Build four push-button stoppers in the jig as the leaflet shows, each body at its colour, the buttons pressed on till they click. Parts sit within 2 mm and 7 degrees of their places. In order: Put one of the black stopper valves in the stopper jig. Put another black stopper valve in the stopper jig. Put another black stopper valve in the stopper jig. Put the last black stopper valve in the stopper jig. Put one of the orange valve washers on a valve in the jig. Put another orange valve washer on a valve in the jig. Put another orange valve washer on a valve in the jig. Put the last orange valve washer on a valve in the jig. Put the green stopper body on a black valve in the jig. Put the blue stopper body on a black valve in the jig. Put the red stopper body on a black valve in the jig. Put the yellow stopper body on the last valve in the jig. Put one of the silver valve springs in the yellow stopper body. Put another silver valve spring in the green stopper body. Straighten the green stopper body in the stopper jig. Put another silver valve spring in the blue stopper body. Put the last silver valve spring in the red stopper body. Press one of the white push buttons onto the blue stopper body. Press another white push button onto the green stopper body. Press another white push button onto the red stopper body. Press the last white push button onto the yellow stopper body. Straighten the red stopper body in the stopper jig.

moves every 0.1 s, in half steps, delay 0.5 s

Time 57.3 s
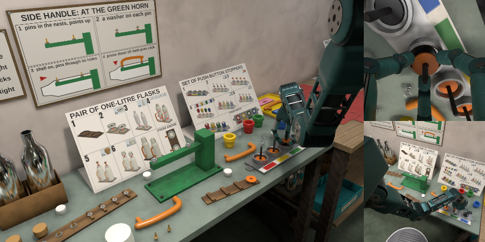C526 R601650498500600500453500412033t500476652i523513652m480511653e587595417

Rt500499500i501500500m499500500
R499496498500500500500t500498500i502501500m498501500
R495480496t500497500i502501500m498501500
R491460492t500497500i503502500m497502500
R480440477500494500500t500492500i507504500m491505500
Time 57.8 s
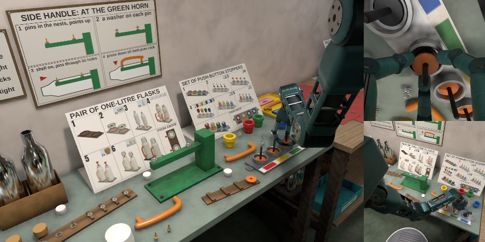C526 R601650499500600500454500411033t500476652i523514652m480512653e587595417

R467432461500490500500t500488500i510506500m488507500
R450448443497486499500i507504500
R435472429497482499500t500494500
R428488421498482501500
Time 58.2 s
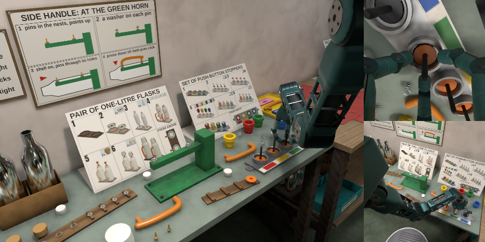C526 R600646498500600500454500411039t500473652i526515653m478513653e587596416

R427494419498480501500
R429502418498480501500
R429508418498480501500
R428518421498480501500
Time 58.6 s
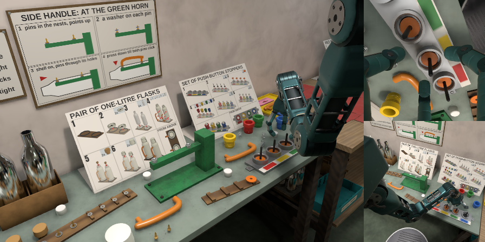C526 R590635486501600501463501407061t500461652i534520653m467519653e584599407

R430530425498482501500
R434542427498482501500
R440548435499484503500
R455542449499488503500
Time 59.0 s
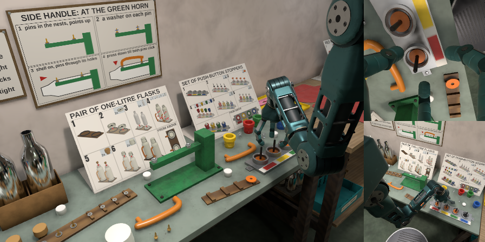C526 R576635470501600501475501403063t500460652i534520653m466520653e582602395

R470530464498492501500
R485516481
hold
hold
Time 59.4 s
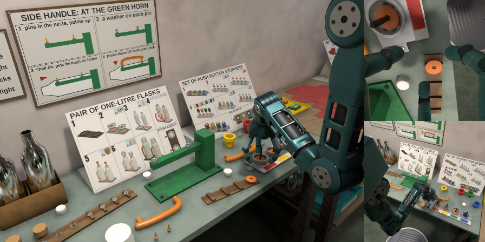C526 R559643452501600500491500400063t500460652i534520653m466520653e587602378

hold
R497520499t500504500i495497500m505497500
R495542498
R496544497t500504500m505497500
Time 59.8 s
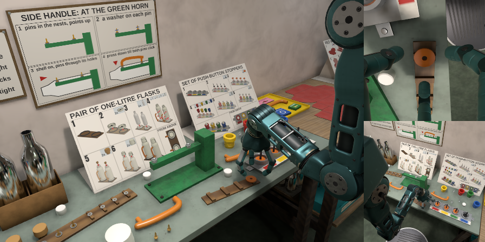C526 R555647447500600500494500400063t500460652i534520653m466520653e589602375

R499532498t500504501i495497500m505497500
R500516500t500504501i495497500m505497500
Rt500505500m505497500
Rt500506500i495497500m505497500
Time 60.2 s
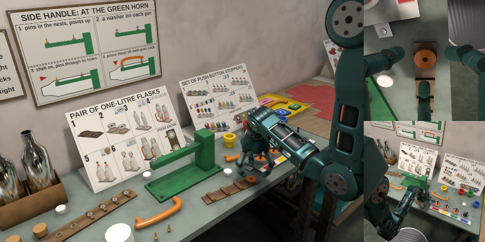C526 R555652447500600500494500400056t500463652i531518653m469518653e589602375

Rt500506500i495497500m505497500
Rt500506500i495497500m505497500
Rt500506500i495497500m505497500
Rt500502499i498499499m503499499
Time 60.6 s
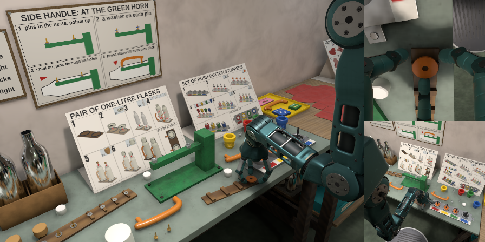C526 R555656447500600500494500400044t500468653i526515653m475515653e589602375

Rt500504498i495497497m506497497
hold
hold
R503482501i496498499
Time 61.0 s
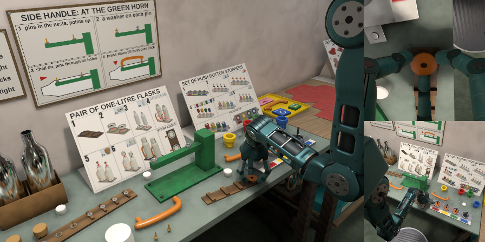C526 R555656447500600500494500400034t500474653i522512653m479512654e589602375

R507464508
R522448522500504500500
R537440537500510500500
R552442551500514500500
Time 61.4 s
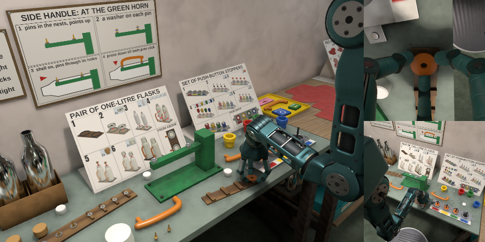C526 R555656447500600500494500400033t500475653i521512652m479512653e589602375

R560450562500516500500
R566460568499516498500
R570468571499518498500
R572476572502518499500
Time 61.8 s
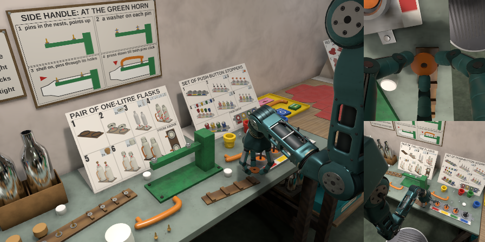C526 R559645452500600500490500400033t500475653i521512653m479512653e587602377

R572482572502518499500
R572486572501520497500
R573488573501520497500
R573492573502518499500
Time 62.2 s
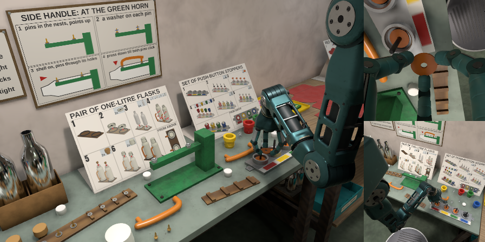C526 R572637464500600500480499402033t500475653i521512653m479512653e583603386

R573494573500518500500
R573496573502520499500
R571498573502520499500
R570504571502518499500
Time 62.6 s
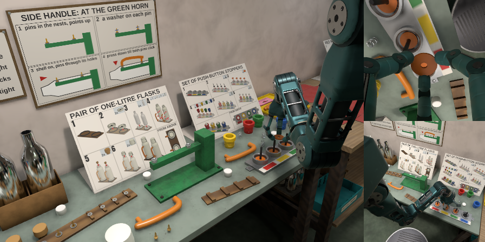C526 R588633480500600500465500406033t500475653i521512653m479512653e583601401

R565510567501516497500
R546520550502512499500
R527526528502508499500
R511518512
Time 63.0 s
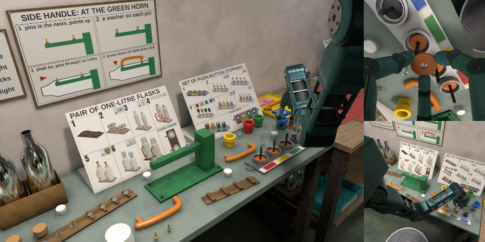C526 R604632497499600500452499412033t500475653i521512653m479512653e588595417

hold
hold
R497500499502500499500
hold
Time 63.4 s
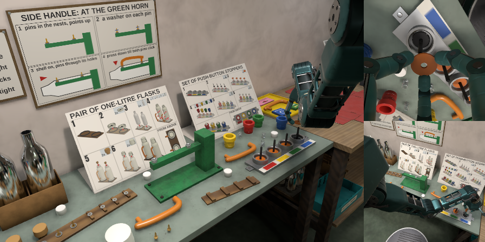C526 R617635509499600499443499418033t500475653i521512653m479512653e594587431

R500502500
R499508498
R497516499i495497498m505498498
R497518499
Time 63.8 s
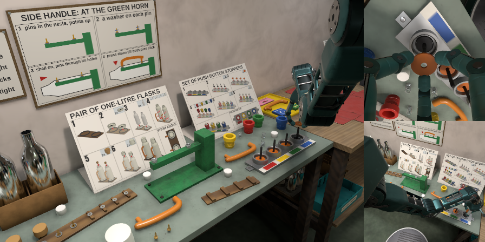C526 R617637510500600500442500418033t500475653i521512653m479512653e594587432

R500518500
R499522498
R500524500
R500530500
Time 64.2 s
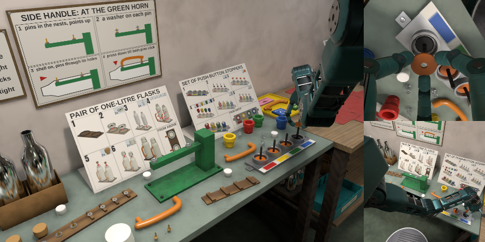C526 R617638510500600500442500418033t500475653i521512653m479512653e594587431

R500534500
R500532500
R500524500
R500512500
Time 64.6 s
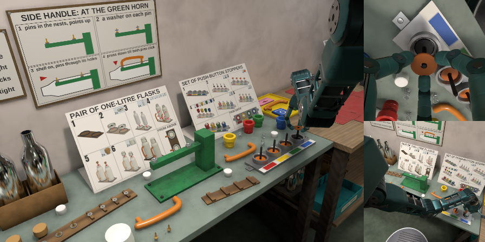C526 R617643510500600500442500418033t500475653i521512652m479512653e594587431

hold
hold
Rt500502499i498499499m503499499
Rt500501500i499500500m500500501
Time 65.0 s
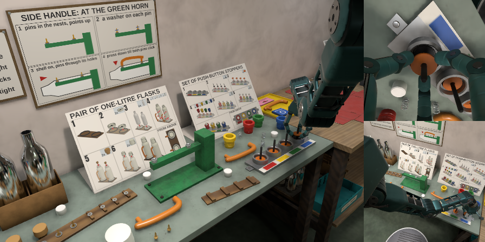C526 R617650510500600500442500418033t500475653i521512652m479512653e594587431

Rt500499500i501500500m499501500
R500498500t500498500i501501500m498501500
R506486499500502500500t500498500i502501500m497501500
R514468497500504500500t500497500i503502500m497502500
R530448492500506500500t500492500i507504500m492504500
R547436490500508500500t500487500i511506500m488507500
R563442485498510501500t500484500i514508500m485508500
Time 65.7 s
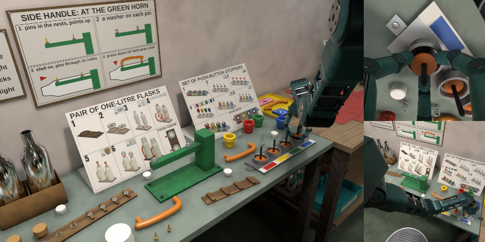C526 R617650510500600500442500418035t500474653i522513653m479512653e594587431

R569456484498514501500t500483500i516509500m484509500
R559474487500512500500t500489500
R543488492500508500500
R523496496
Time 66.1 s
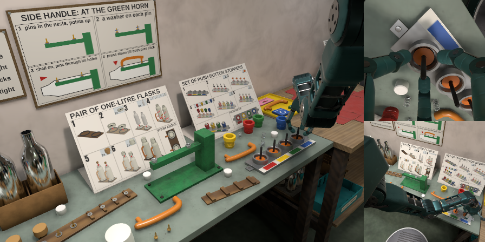C526 R622642509500600500439501420047t500467653i527516653m473516653e596587431

hold
hold
hold
B503500500
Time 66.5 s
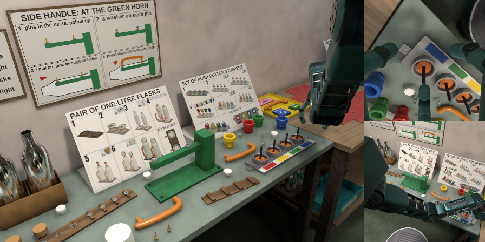C526 R634634506500600500433500426082t500450653i542524653m458524653e601586431

B511500500
B523500500
B535500500
B546500500
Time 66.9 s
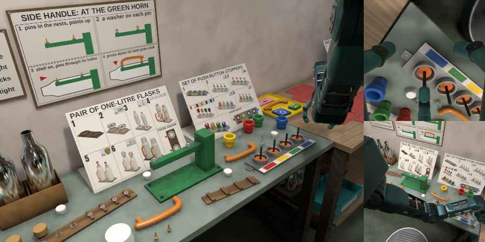C526 R637633506500600500432500427086t500449653i544526653m455526653e602585432

B554500500
B559500500
B562500500
B563500501
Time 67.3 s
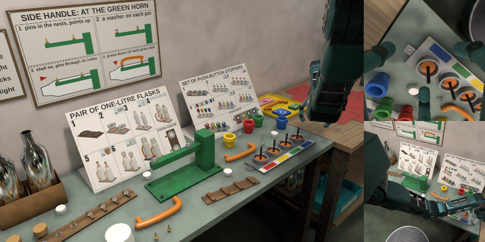C526 R633633510499600501432500427086t500449653i544526653m455526653e599585435

B562500501
B558500500
B551500500
B542500500
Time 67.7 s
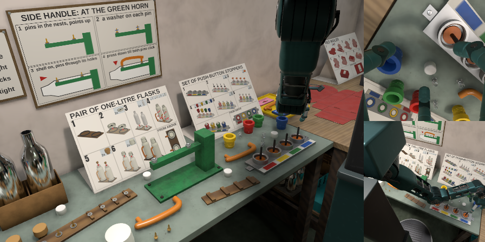C526 R614633527500600500432500427086t500449653i544526653m455526653e582585450

B533500500
R504498495 B521500500
B509500500
hold
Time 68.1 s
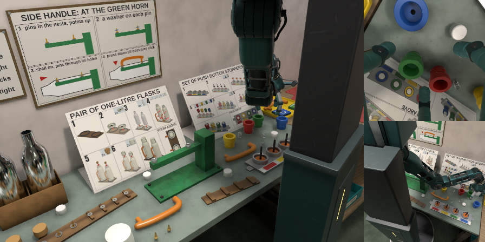C526 R592634547500600500432500427086t500449653i544526653m455526653e558585473

hold
hold
hold
hold
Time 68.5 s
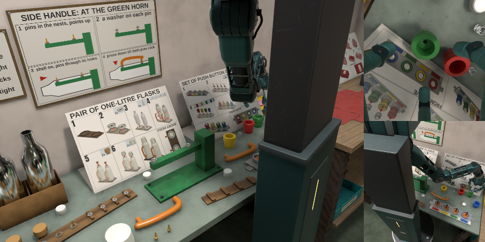C526 R585634554500600500432500427086t500449653i544526653m455526653e551585480

R500510500t500505500i496498500m504498500
R502520499
R503530498t500505500i496498500m504498500
R502538499t500505500i496497500m504497500
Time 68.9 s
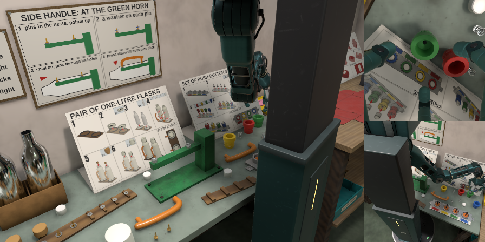C526 R586633553500600500432500427086t500449653i544526653m455526653e551585479

R500546500t500506500i496497500m505497500
R500548500t500506500i495497500m505497500
R500542500t500506500i495497500m505497500
R500530500t500506500i495497500m505497500
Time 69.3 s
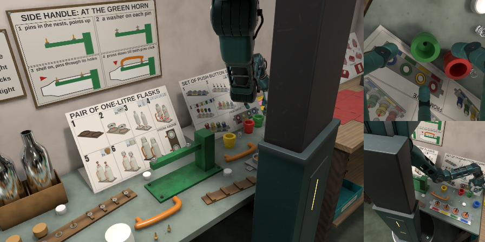C526 R586637554500600500432500427078t500453653i541524653m459524653e551585479

R500516500t500506500i495497500m505497500
Rt500506500i495497500m505497500
Rt500506500i495497500m505497500
Rt500506500i495497500m505497500
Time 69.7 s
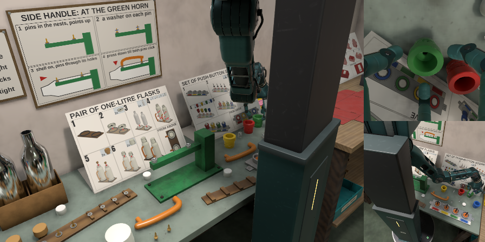C526 R586647553500600500432500427065t500461653i536521653m464521653e551585479

Rt500503500i498499500m506497500
R499496498t500504498i496498498m504498498
R500482496500502500500t500507497i492495497m508495497
R503462489500504500500i491495497
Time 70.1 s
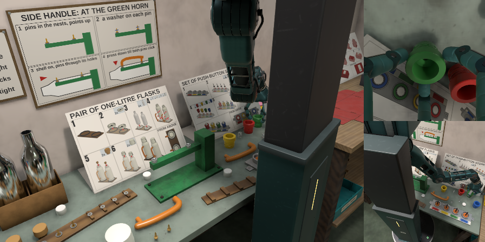C526 R586649554500600500432500427053t500467653i531518653m469518653e551585479

R510442469500510500500
R513432447500518500500
R520438425498526501500
R525452410498530501500
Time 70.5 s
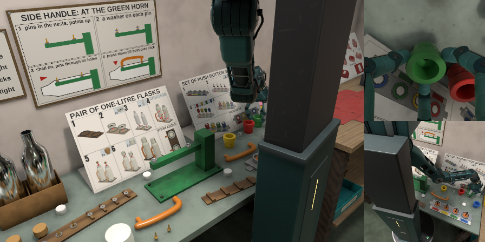C526 R586649553500600500432500427049t500469653i530517653m471517653e551585479

R528464404498532501500
R529470401498534501500
R528472399497536499500
R528474399497536499500
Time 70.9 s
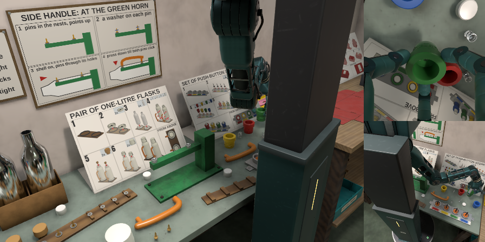C526 R588636545500600501425501434048t500470653i529517652m471517653e550589474

R526480400498534501500
R527488405498532501500
R522504428498524501500
R514516455497516499500
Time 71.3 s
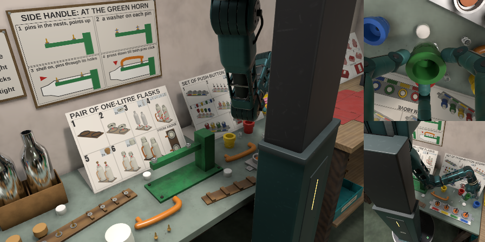C526 R594628524500600501411500455048t500470653i529517652m471517653e550595463

R506514478497508499500
hold
hold
hold
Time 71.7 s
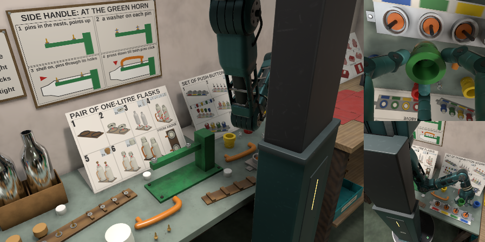C526 R600624503500600501402500478048t500470653i529517652m471517653e549598453

R502508499
R501518497
R501520497
R500518500
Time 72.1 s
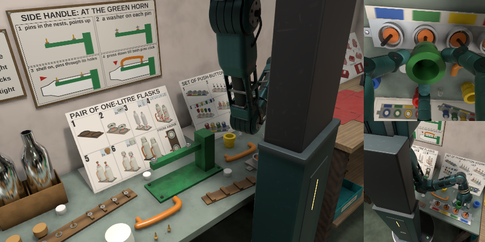C526 R601626499500600500401500483048t500470653i529517652m471517653e548599450

R500520500
R500526500
R500540500
R500552500
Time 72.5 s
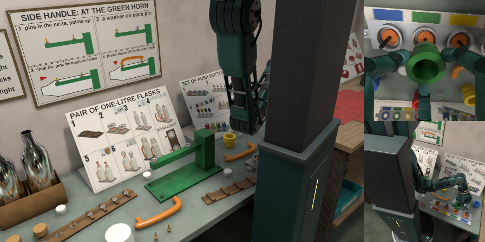C526 R601629498500600500401500483048t500470653i529517652m471517653e547599449

R500550500
R499540498
R499522498
hold
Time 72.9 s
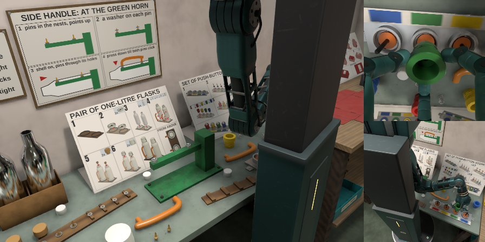C526 R602636498500600500401500483048t500470653i529517652m471517653e545600447

hold
Rt500505499i494497499m506497498
Rt500502500i498499500m502499500
R500500500t500499500i501500500m499500500
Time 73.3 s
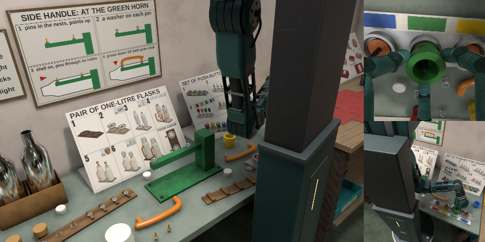C526 R601644498500600500401500483048t500470652i529517652m471516653e544601445

R500498500t500499500i501501500m499501500
R501486502t500498500i502501500m498501500
R501470506t500498500i502501500m498501500
R504456516500498500500t500493500i504503500m496503500
R508450530500496500500t500489500i509505500m492505500
R513460555500492500500t500489500m492505500
R515478576500488500500i505503499m494503499
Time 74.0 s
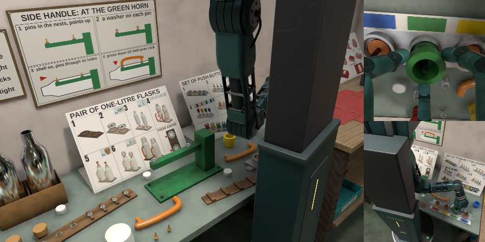C526 R601644498500600500401500483052t500468653i531518653m470517653e544601445

R518498589498486501500
R518510593500484500500
R520518592502484499500
R519520590502486499500
